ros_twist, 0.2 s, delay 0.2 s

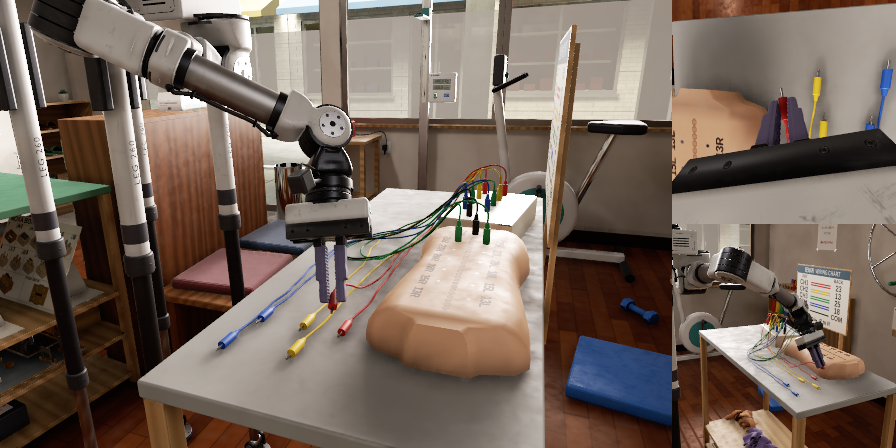R 616 -326 854, 21 -43 -88, -96 -27 -10, 11. Base. Camera 847 -860 1130, -37 88 -30, 92 38 -3

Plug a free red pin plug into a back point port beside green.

twist: {linear: {x: 0.077, y: 0.170, z: 0.050}, angular: {x: 1.09, y: -0.14, z: -0.51}}
gripper: {position: 0.000}
cmd_vel: {linear: {x: 0.000, y: 0.000}, angular: {z: 0.00}}
